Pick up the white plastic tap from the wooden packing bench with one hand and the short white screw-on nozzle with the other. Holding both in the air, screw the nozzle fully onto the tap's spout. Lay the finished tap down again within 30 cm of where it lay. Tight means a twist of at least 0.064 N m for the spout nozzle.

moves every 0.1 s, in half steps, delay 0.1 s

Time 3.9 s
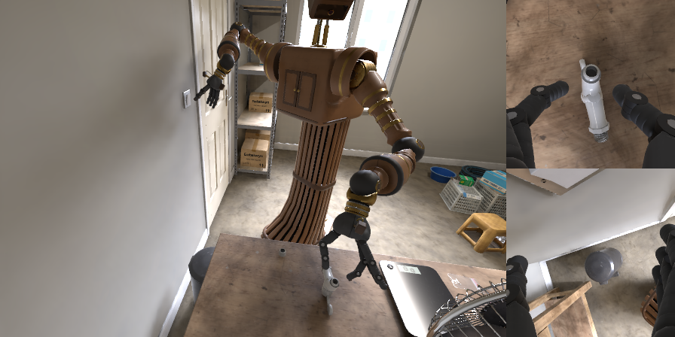C529 R437575563448584484535538586126t500425645i523574647m500574647r477574647e476490650 L561629345469577444409493541044t500532645i523400632m500470647r477400632e639584438

L491524485
L493516491
hold
hold
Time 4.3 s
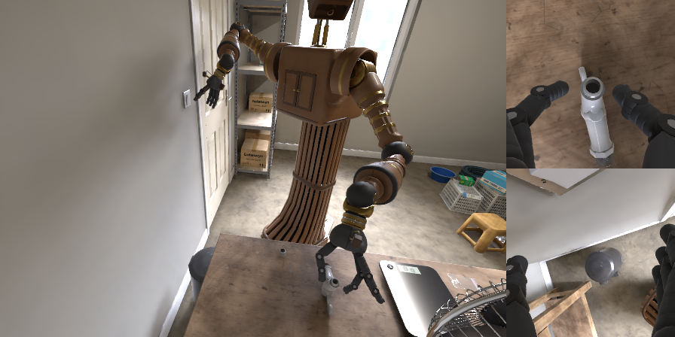C529 R437575563448584484535538586126t500425645i523574647m500574647r477574647e476490650 L559634342469577444409493541044t500532645i523400632m500470647r477400632e634587438

hold
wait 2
L502498498
hold
hold
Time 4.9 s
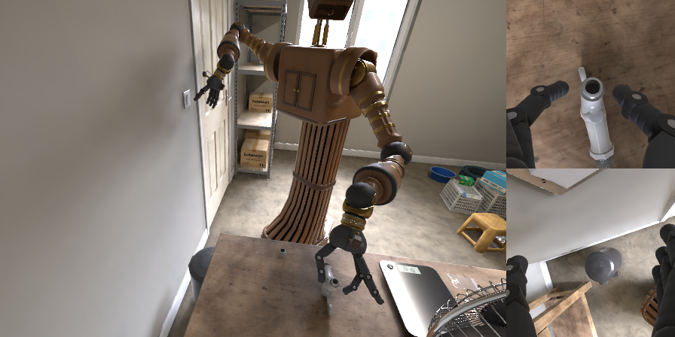C529 R437575563448584484535538586126t500425645i523574647m500574647r477574647e476490650 L559633342469576443409493541044t500532645i523400632m500470647r477400632e635586438

Lt500499500i500497497m500501500r500497497
Lt500491500m500509500
Lt500488500m500512500
Lt500488500m500512500
Lt500488500m500512500
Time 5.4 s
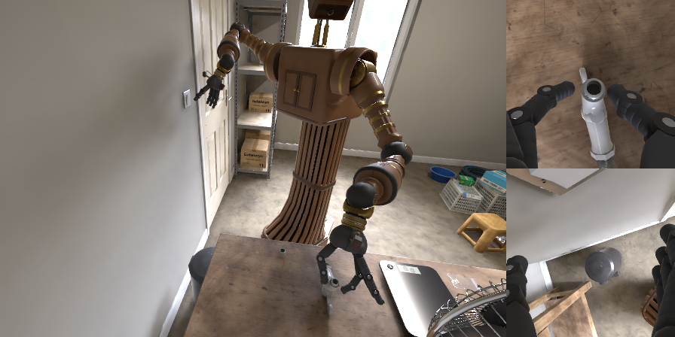C529 R437575563448584484535538586126t500425645i523574647m500574647r477574647e476490650 L559633342469576443409493541025t500523645i523401632m500480647r477401632e635586438

Lt500497499i500497497m500505499r500497497
Lt500493498i500499499m500511496r500499499
Lt500488495i500502501m500519491r500502501
Lt500485494i500504503m500521490r500504503
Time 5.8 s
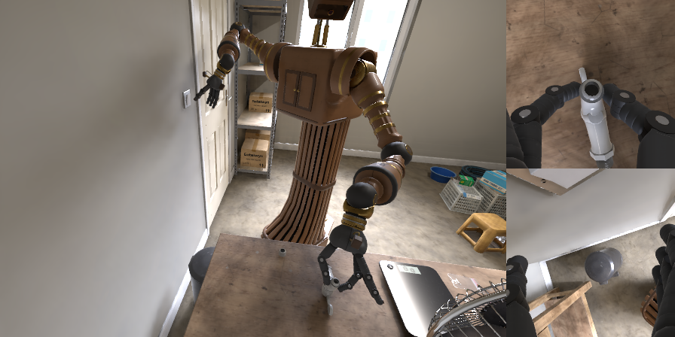C529 R437575563448584484535538586126t500425645i523574647m500574647r477574647e476490650 L559633342469576444409493541016t500519645i523403634m500485646r477403634e635586438

Lt500485494i500505504m500521491r500505504
Li500503502r500503502
Li500502501r500502501
Li500502501r500502501
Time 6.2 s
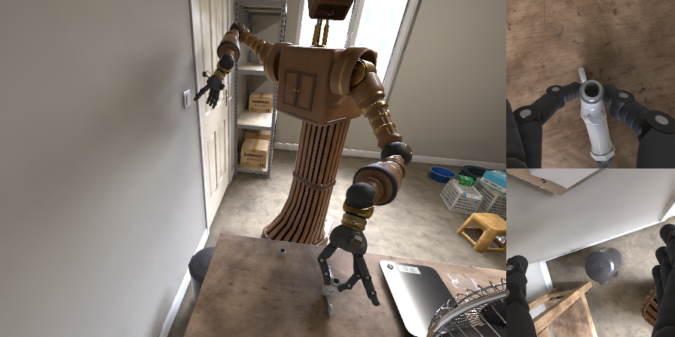C529 R437575563448584484535538586126t500425645i523574647m500574647r477574647e476490650 L559633342469576444409493541015t500518644i523410639m500485646r477410639e635586438

Rt500501500i500499500m500499500r500499500 Li500504502r500504502
R502504494490506493500t500509500i500491500m500491500r500491500 L500490500i500505503r500505503
R503514482475518482500t500512500i500488500m500488500r500488500 L500474500i500505503r500506503
R504522474462528471500t500511500i500489500m500489500r500489500 L496460506i500505503r500505503
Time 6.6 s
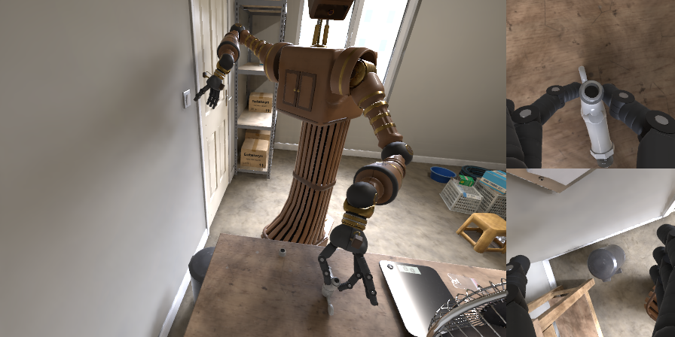C529 R437576561452585480542543580116t500432646i523566647m500566647r477566647e475494652 L559631342469577444409493541015t500518644i523415642m500485646r477415642e635585438

R504526468454532465500t500509499i500490499m500490499r500490499 L487454511502502502500
R504524464454532463500t500507499i500489499m500489499r500489499 L479454521506504504500r500504502
R506520466458530463500t500506500i500489500m500489500r500489500e502618530 L466458534508506507500
R508518464462526463500t500506500i500488500m500488500r500488500e506620526 L457466539509506509500
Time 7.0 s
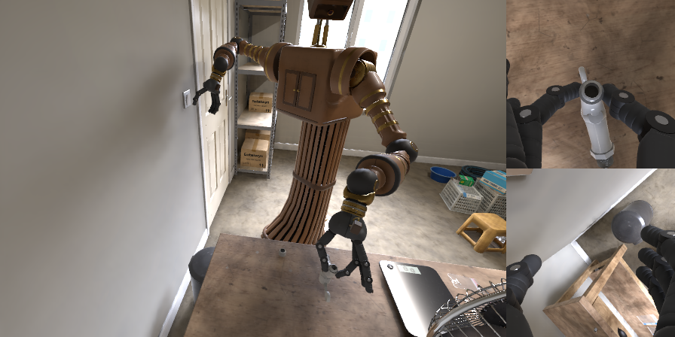C529 R439582554468586461571549550094t500441645i523553646m500553646r477553646e475516659 L554622346465577447410489543015t500518644i523418644m500485646r477419644e637583436

R511518461460528461500t500507500i500487500m500487500r500487500e503568508 L446468553511508509500
R509518460459532455500t500508500i500488500m500488500r500488500e502548504 L433464568515512511500r500502500
R511520463461532453500t500509500i500489500m500489500r500489500e510592505 L435468574517512511500
R510520467467528456500t500510499i500495500m500495500r500495500e518622501 L441476572515510509500
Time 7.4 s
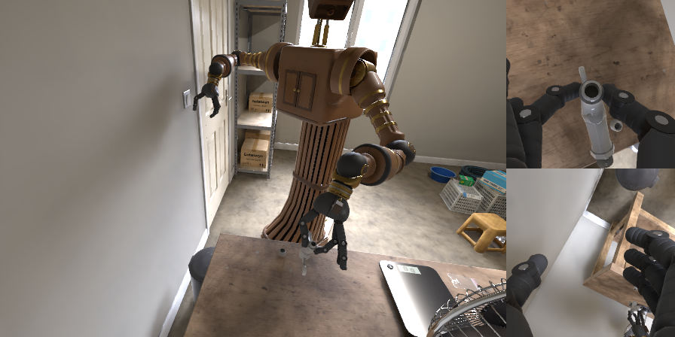C529 R441586545484579441593533518073t500448645i523539647m500539647r477539647e476534661 L541615360456579458415478548015t500518644i523418644m500485646r477422645e634585436

R510516469469526456500t500510500i500495500m500495500r500495500 L445476569515510509500
R512518467469526448500t500511500 L443478578519512509500
R515522463468526442500t500510500 L440480588523514512500
R517522461468526436500t500506499i500496499m500496499r500496499 L436482594525514512500
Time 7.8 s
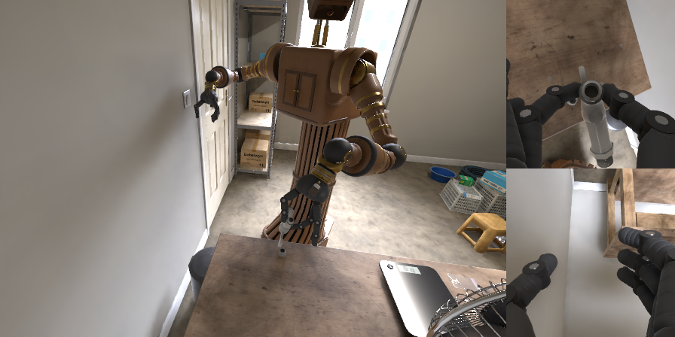C529 R444590537499566425600496495058t500459645i523535647m500535647r477535647e481559658 L528610378447581473421465551015t500518644i523418644m500485646r477422645e628589438

R519524463470526432500t500502500i500499500m500499500r500499500 L435486596525514510500
R520524465472522432500t500506499i500497500m500497500r500497500 L437488598525514510500
R522524467475520430500t500516497i500493499m500493499r500493499 L439490600527514510500
R522524467477516428500t500502500i500501500m500501500r500501500 L441490600529514510500
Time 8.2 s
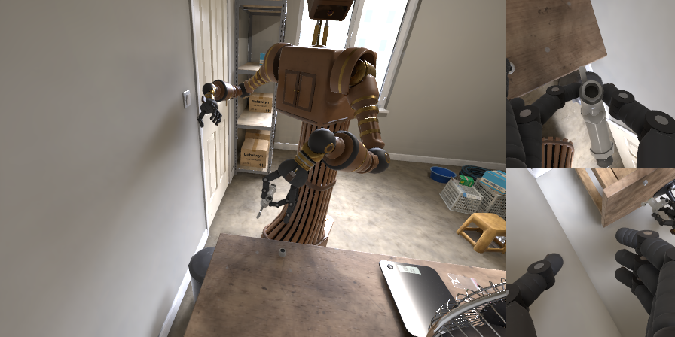C529 R449595528514545412582445484047t500466644i523531646m500531646r477531646e489580650 L514608400440580494429450550015t500518644i523418644m500485646r477422645e617597444

R522524467477512428500 L441490600529514510500
R522524469477508426500 L441490600530514508500
R522524469479504426500 L441488600530514508500
R522524469479500426500 L443484600529516510500
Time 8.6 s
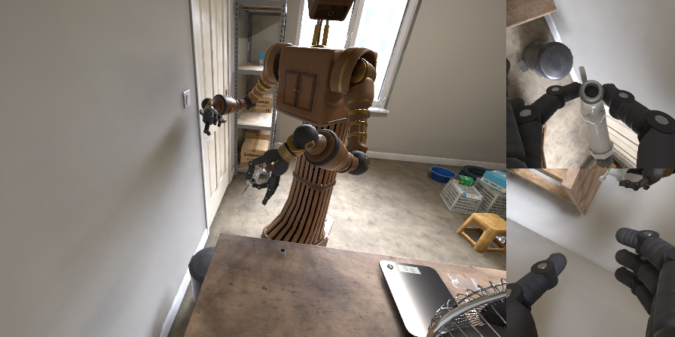C529 R454600521525518405539408493050t500465645i523533646m500533646r477533646e499597637 L502605422435574517438436544015t500518644i523418644m500485646r477422645e603603453

R522522469479496424500 L445484603529516510500
R524522470479490426500 L447482603529514510500
R526524470479486428500 L449478601529514510500
R528522468477482428500 L451476599525514510500
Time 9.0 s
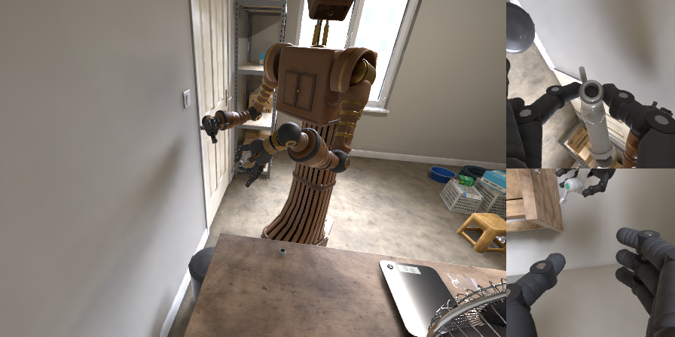C529 R459604514532485407483402510051t500465645i523533646m500533646r477533646e509609620 L490601445433563540447422535015t500518644i523418644m500485646r477422645e589608465

R530522466477478430500 L454476593524512508500
R532518464476476436500 L456480581518508505500
R537514460478478444500 L459488567510504505500
R541508455483482461500 L467494550504502502500
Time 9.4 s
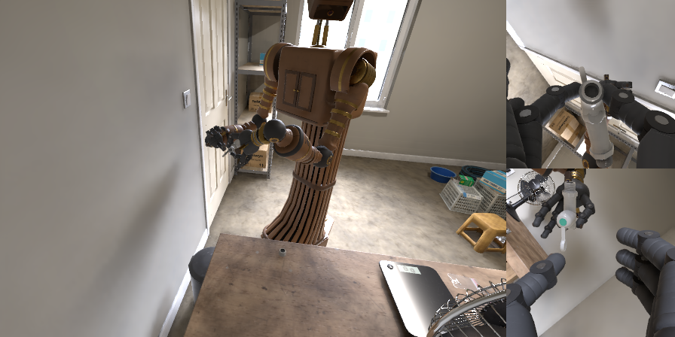C529 R466607507531452418437425520051t500465645i523533646m500533646r477533646e516615601 L480597464434554551453416528015t500518644i523418644m500485646r477422645e577609479

R543504451489488477500 L478498533502502500500
R537500458495494492500 L489498517
R526500468
R515500483
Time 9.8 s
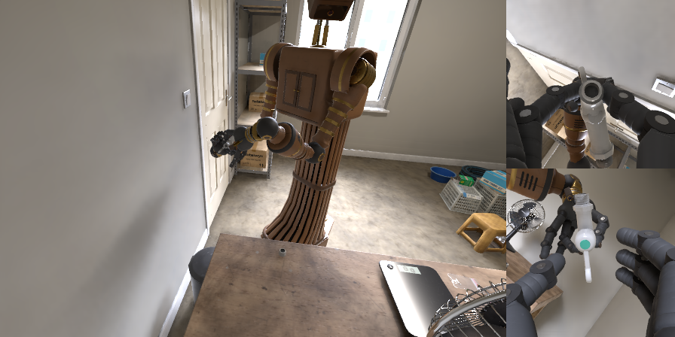C529 R473608498531444423429433520051t500465645i523533646m500533646r477533646e522616591 L477597468434554552453416527015t500518644i523418644m500485646r477422645e573608484

hold
hold
hold
R505490488t500503500i500497500m500497500r500497500
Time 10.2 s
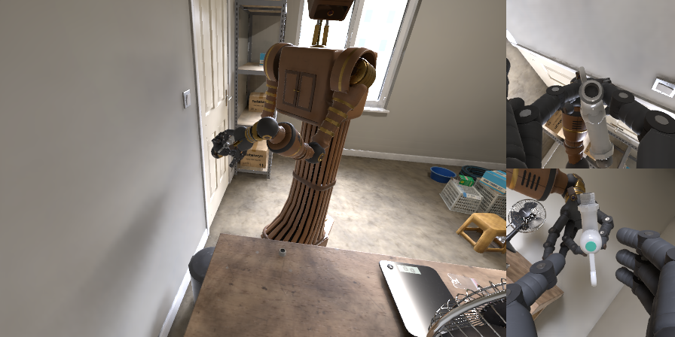C529 R474608497531445423429433520051t500465645i523533646m500533646r477533646e523616591 L477597468434554552453416527015t500518644i523418644m500485646r477422645e573608484

R510480475t500504500i500498500m500498500r500498500
R514472465500498502500t500515497i500493499m500493499r500493499
R517472461t500502500i500499500m500499500r500499500
R523468461498498502500t500514497i500492499m500492499r500492499
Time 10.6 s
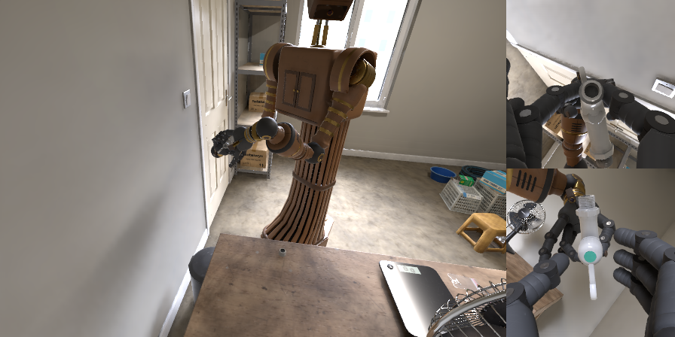C529 R476603489532445423429432519039t500473644i523529646m500529646r477529646e524616586 L477597468434554552453416527015t500518644i523418644m500485646r477422645e574609484

R522468465t500496501i500500501m500500501r500500501 L504496504
R516472467
R510478471
R503486480
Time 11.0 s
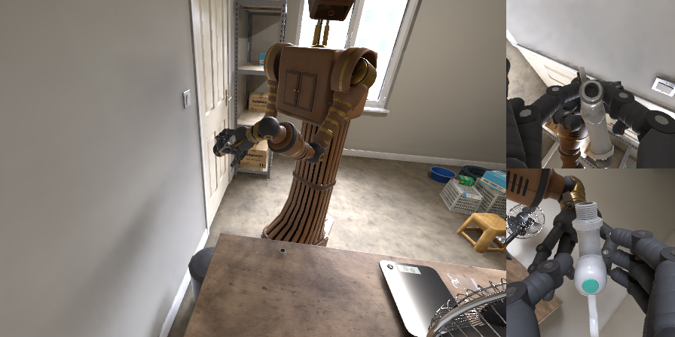C529 R481597482533444424429432519040t500471644i523528647m500528647r477528647e528615580 L477597468434554552453416527015t500518644i523418644m500485646r477422645e574608484

R503490488
R504494496 L502498502
R504496498 L504498500
R502500498
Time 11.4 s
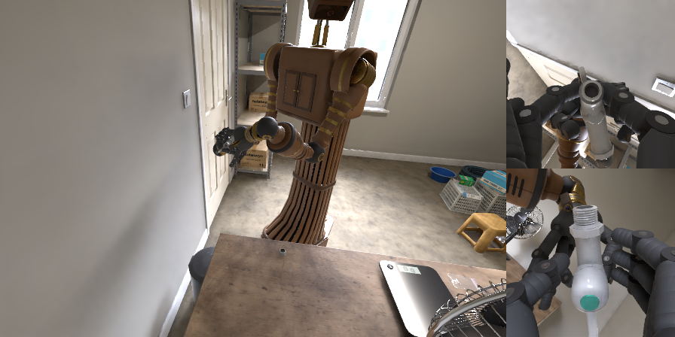C529 R481596481533444424429432519042t500469645i523529647m500529647r477529647e528615578 L477597469434554552453416528015t500518644i523418644m500485646r477422645e573608484

hold
hold
hold
R502498502
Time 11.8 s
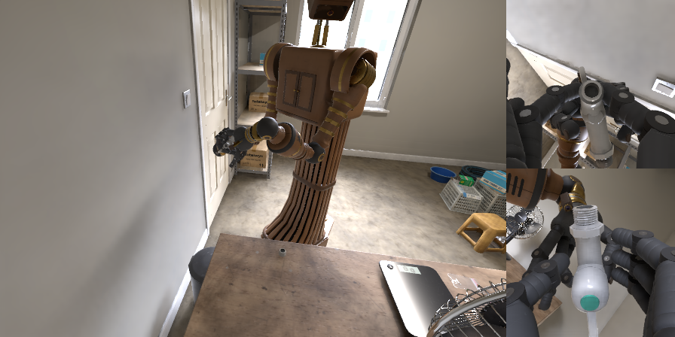C529 R481596481533444424429432519042t500469645i523529647m500529647r477529647e528615578 L477597468434554552453416527015t500518644i523418644m500485646r477422645e574608484

hold
R502498500
hold
hold
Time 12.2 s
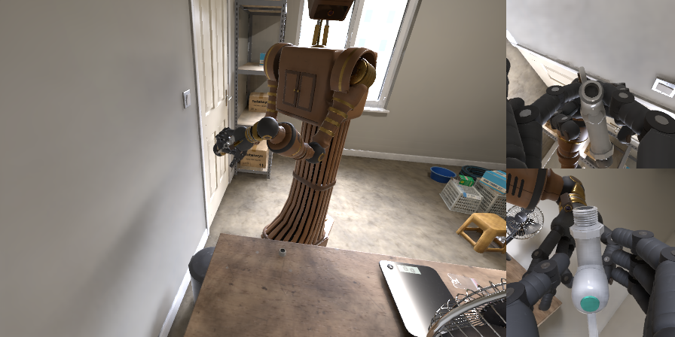C529 R481596480533445423429432519042t500469645i523529647m500529647r477529647e528615578 L477597468434554552453416527015t500518644i523418644m500485646r477422645e573608484

hold
Rt500508500i500491500m500491500r500491500
Rt500511500i500488500m500488500r500488500
Rt500511501i500487500m500487500r500487500
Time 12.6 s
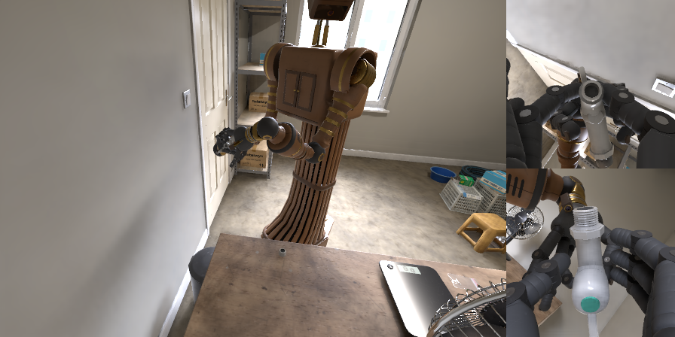C529 R481596481533444424429432519031t500474645i523523647m500523647r477523647e528615578 L477597468434554552453416527015t500518644i523418644m500485646r477422645e573608484

Rt500511501i500492500m500492500r500492500
Rt500505500i500494500m500494500r500494500
Rt500505498i500497499m500497499r500497499 L502498502
Rt500513494i500492497m500492497r500492497
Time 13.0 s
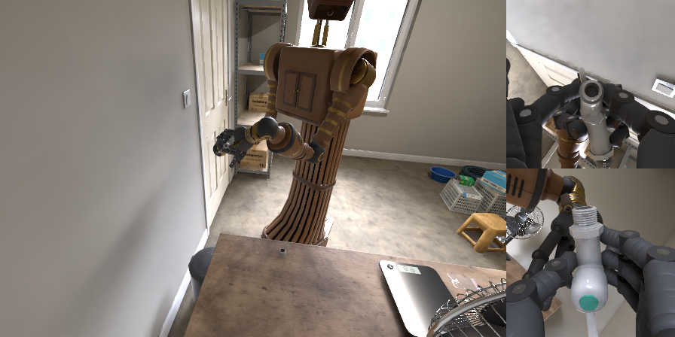C529 R481596481533445423429432519021t500479646i523517648m500517648r477517648e528615578 L477597468434554552453416527015t500518644i523418644m500485646r477422645e573608484

Rt500522490i500488495m500489495r500488495
Rt500524489i500488495m500488495r500488495
Rt500524489i500487495m500486495r500486495
hold
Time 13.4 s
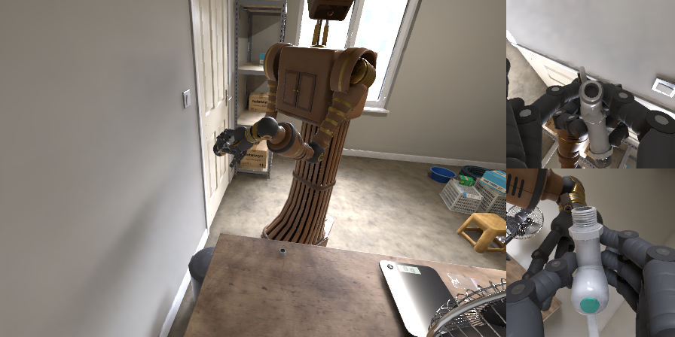C529 R481596481533444423429432519018t500480645i523516647m500516647r477516647e528615578 L477597468434554552453416527015t500518644i523418644m500485646r477422645e573608484

Ri500487495
hold
hold
L504498502
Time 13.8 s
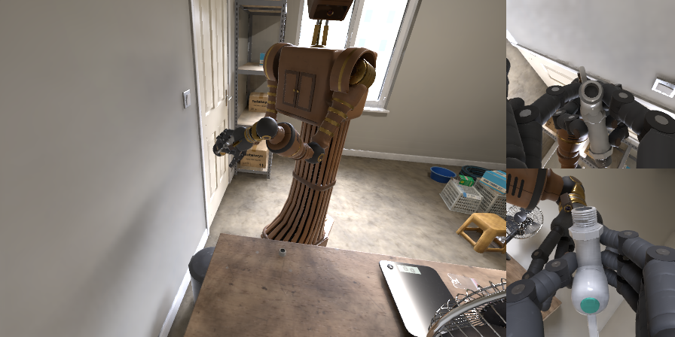C529 R481596481532444423429432520018t500480645i523516647m500516647r477516647e528615578 L476597469434554553453416528015t500518644i523418644m500485646r477422645e573608484

R506498502 L504498500
hold
R502500500 L500500496
hold
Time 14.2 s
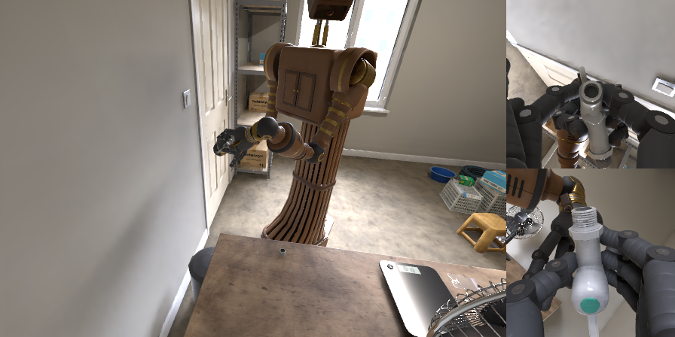C529 R481596481533445423429432519018t500480645i523516647m500516647r477516647e529615578 L477597468434554552453416527015t500518644i523418644m500485646r477422645e574609484

R504498502
R502498504 Lt500489496m500515494
Lt500496499m500505499
Lt500501500m500499500
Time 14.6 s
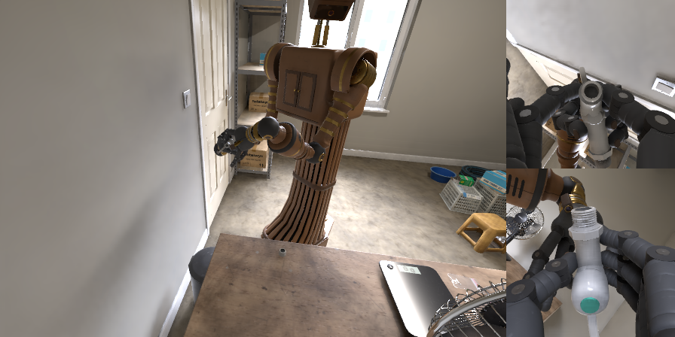C529 R482596481532444423429432519018t500480645i523516647m500516647r477516647e529615579 L477597469434554552453416527015t500518644i523418644m500485646r477422645e574608484

R498500502 Lt500502500m500498500
Lt500504500m500497499
Lt500505500m500496500
R502498500 Lt500509500i500490494m500491500r500489495
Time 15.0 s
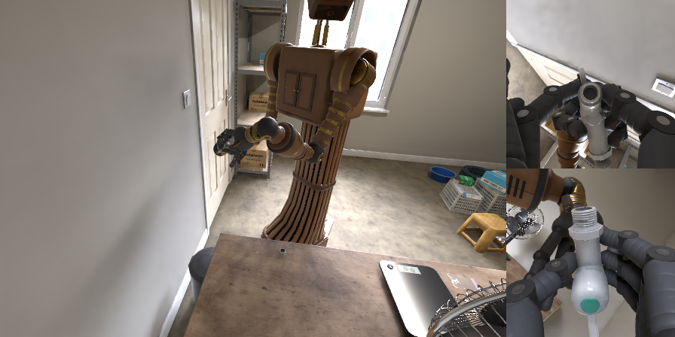C529 R481596481533444423429432519018t500480645i523516647m500516647r477516647e529615579 L477597468434554553453416527022t500521645i523418644m500481646r477422645e573608484

Li500488492r500486492
Li500488492r500483490
Li500490492r500485490
L504498498i500491493r500489492
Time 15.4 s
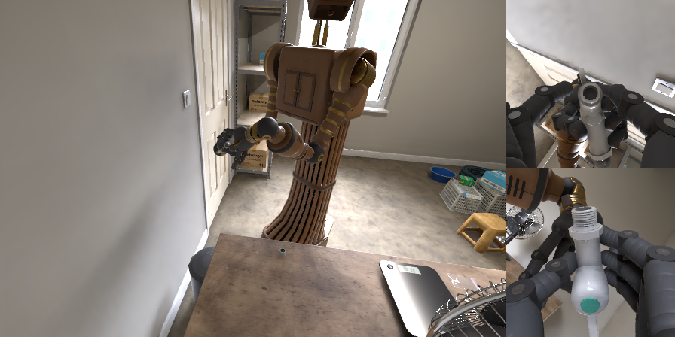C529 R481596481533445423429432519018t500480645i523516647m500516647r477516647e529615579 L477597468434554553453416527036t500528645i523405635m500474646r477404635e573608484

L515488491i500493494r500493495
L525480480500498500500i500495496
L534484464503494492500r500497497
L541494451507488482500r500498498
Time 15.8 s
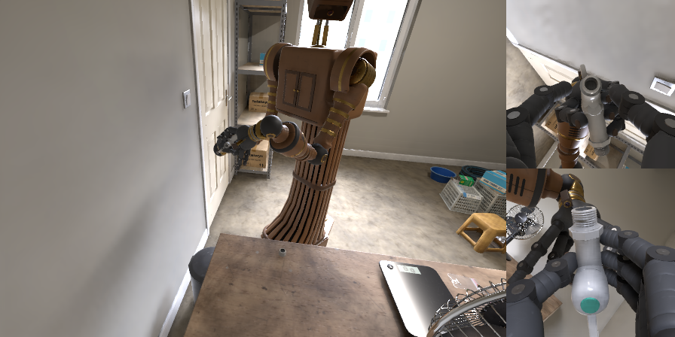C529 R482596481533444424429432519018t500480645i523516647m500516647r477516647e529615579 L482594464434555551451417526037t500528645i523398629m500474646r477398630e577608478

L545514433512476467500r500499499
L544534417517462453500
L546546405522450447500
R500500500500502504500 L551552397522442443500
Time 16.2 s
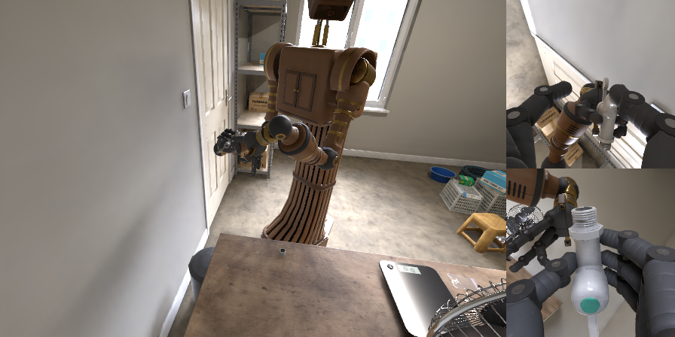C529 R481596481533444423429432519018t500480645i523516647m500516647r477516647e529615579 L491601446441569542424435499037t500528645i523397629m500473646r477397629e585606464

R502500500495512518500 L555552395520436443500
R502500500488524535500 L555550397520434447500
R502502500483532551500 L557548400517430451500
R502502500482536561500 L559548400515426455500
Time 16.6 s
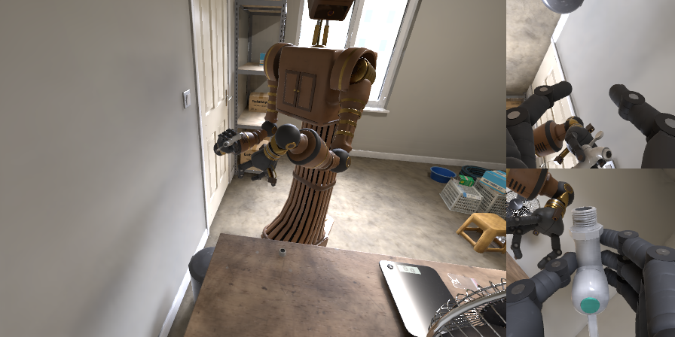C529 R482596481534447422452419535018t500480645i523516647m500516647r477516647e529615579 L504612423455585528417473451037t500528645i523397629m500473646r477397629e591601453

R502502500480538565500 L561546402513424459500
R502502500478538565500 L561544402511422461500
R502502500478536565500 L563542404508418464500
R502502500478536567500 L564542406506418468500
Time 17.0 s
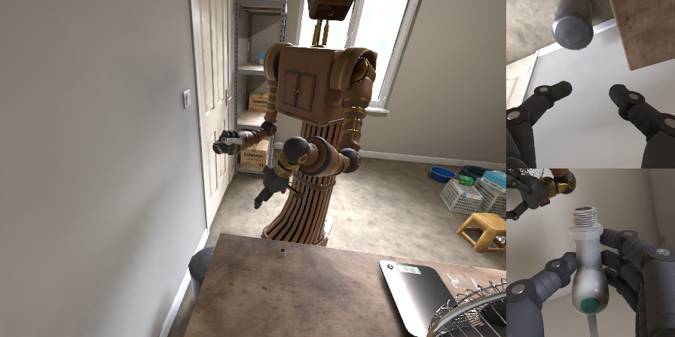C529 R482597481536451420506416554018t500480645i523516647m500516647r477516647e528615580 L517623401469594514456499410037t500528645i523397629m500473646r477397629e596597445

R502502500478534567500 L564542408502418472500
R502502502476534567500 L562540414500422476500
R502502502476532567500 L549542433497438482500
R502504500476532567500 L533544454497458486500
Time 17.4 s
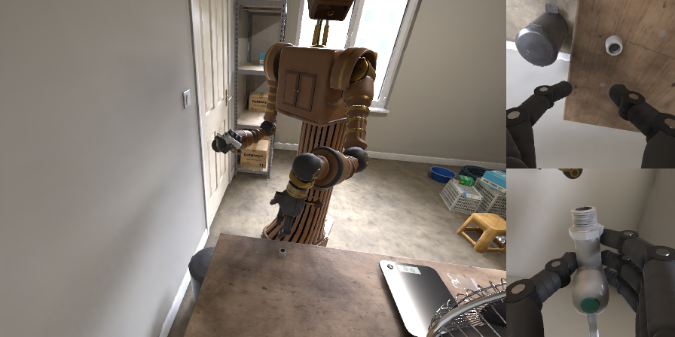C529 R483598481539457419558443558018t500480645i523516647m500516647r477516647e527616581 L530632382482598502511504401037t500528645i523397629m500473646r477397629e599594441

R502502498474532566500 L518538475497478492500
R504502498473530568500 L505528492498492498500
R506502498473530568500 L500514502498498500500
R506502498472528566500 L500504502
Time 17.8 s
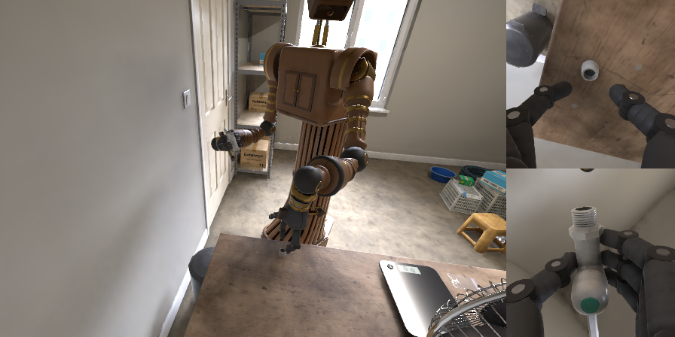C529 R483599480541461418588492548018t500480645i523516647m500516647r477516647e527616581 L532639379486599499521502402037t500528645i523397629m500473646r477397629e599594441

R506502496472528566500
R507502492471528568500
R511502491471528568500
R511500491470526566500
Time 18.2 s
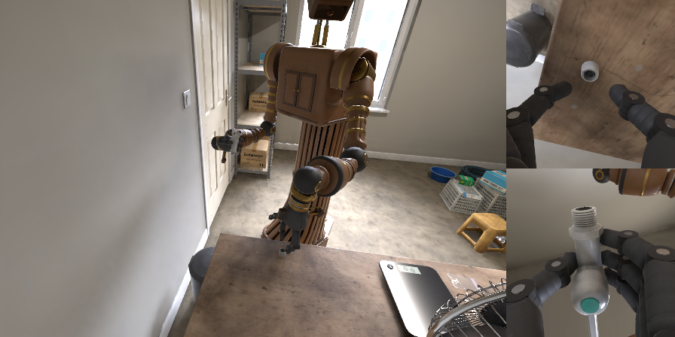C529 R485599479543465417585546525018t500480645i523516647m500516647r477516647e527615580 L532639379486599498521501402037t500528645i523397629m500473646r477397629e599595441

R511502491472526564500
R511502491472524560500
R509502493479518549500
R506500494486512535500
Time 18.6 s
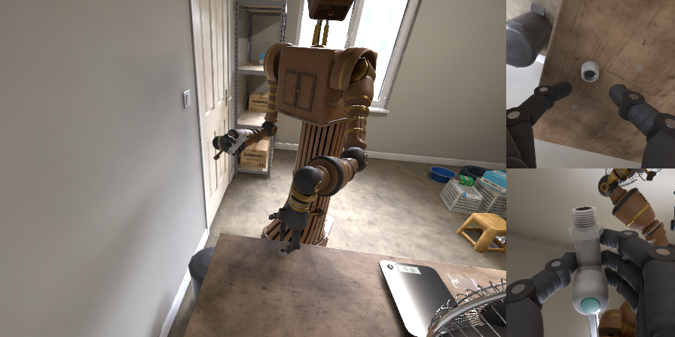C529 R487600477544468416559581500018t500480645i523516647m500516647r477516647e529615579 L532639379486599498521501402037t500528645i523397629m500473646r477397629e599595441

R504498498491508517500
hold
R500498500500500500500
hold
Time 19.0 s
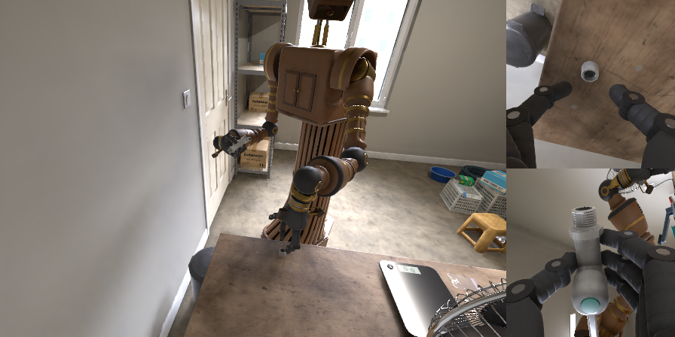C529 R487600476543468416552585494018t500480645i523516647m500516647r477516647e530615578 L532639379486599498521501402037t500528645i523397629m500473646r477397629e599595441

L500502500
L498512500
L496524502
L496532504
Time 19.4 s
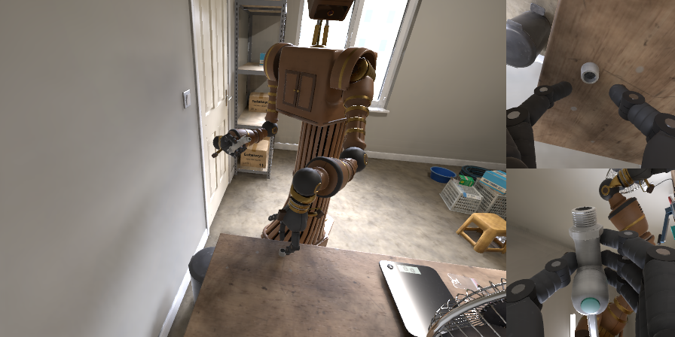C529 R487600476543468416552585495018t500480645i523516647m500516647r477516647e530615578 L532641379486599499521502402037t500528645i523397629m500473646r477397629e598595442

L496534502
L496530502
L496520502
hold
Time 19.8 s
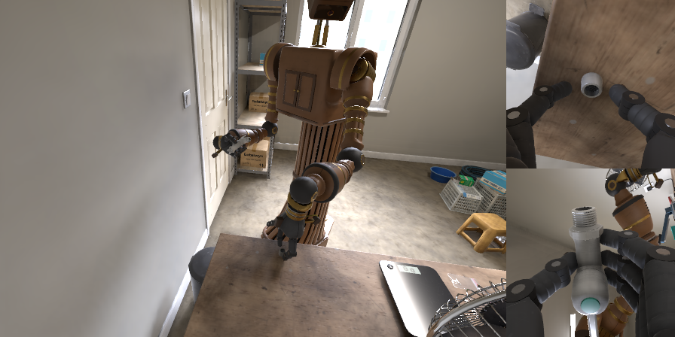C529 R487600476543468416553585495018t500480645i523516647m500516647r477516647e530615578 L531648380486599499521502402037t500528645i523397629m500473646r477397629e597596444

L500502500
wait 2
Lt500497500m500504500
Lt500496500m500505500
hold
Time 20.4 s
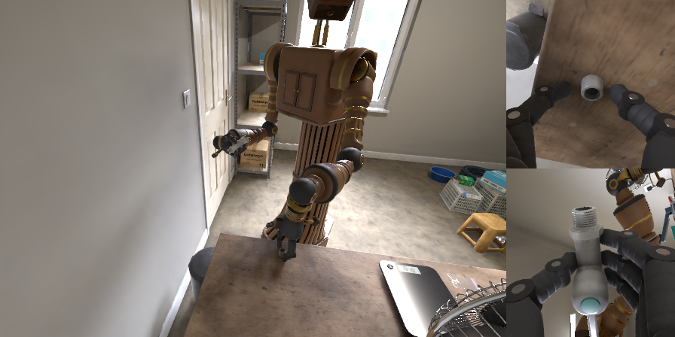C529 R487600476543468416553585495018t500480645i523516647m500516647r477516647e530615578 L531648379486599498521501402033t500527644i523397629m500476646r477397629e596596444

Lt500496500m500505500
Lt500496500m500505500
Lt500496500
Lt500496500m500505500
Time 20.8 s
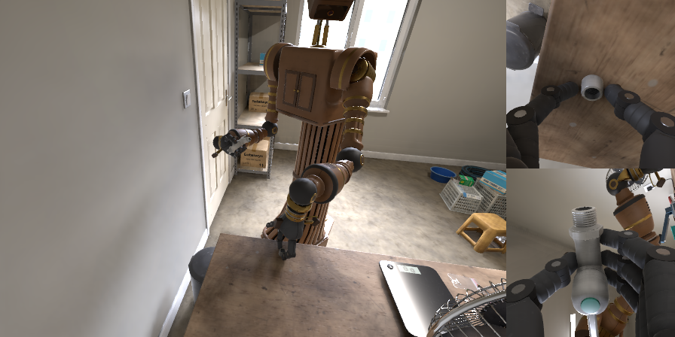C529 R487600476543468416553585495018t500480645i523516647m500516647r477516647e530615578 L531648379486599498521501402023t500522644i523397629m500481646r477397629e596596444

Lt500496500m500505500
Lt500496500
Lt500498500m500504499
Lt500494498i500503502m500511495r500504504
Lt500489495i500506505m500519491r500506505
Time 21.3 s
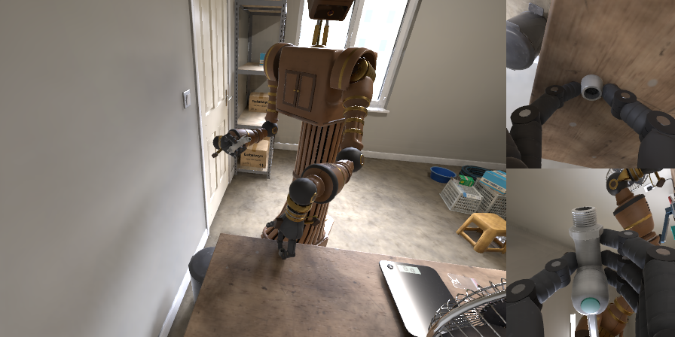C529 R487600476543468416553585495018t500480645i523516647m500516647r477516647e530615578 L531648379486599498521501402018t500520645i523398630m500484647r477398630e596596444

Lt500487495i500506505m500520491r500506505
Lt500487495i500506505r500506505
Li500506505r500506505
Li500507505r500507505
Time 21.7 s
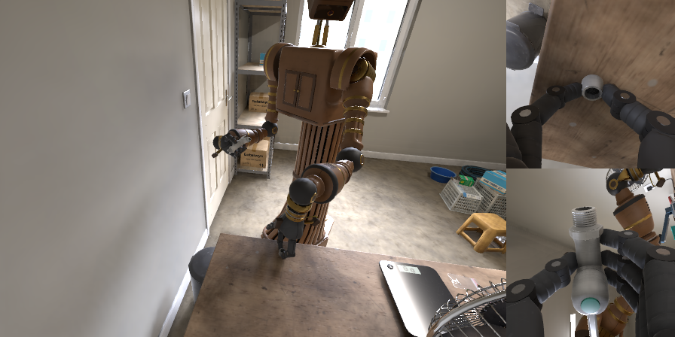C529 R487600476543468416553585495018t500480645i523516647m500516647r477516647e530615578 L531648379486599498521501402016t500519644i523405636m500486645r477405635e596596444

Li500507505r500506504
hold
Lt500487495i500506503r500505503
L500492500
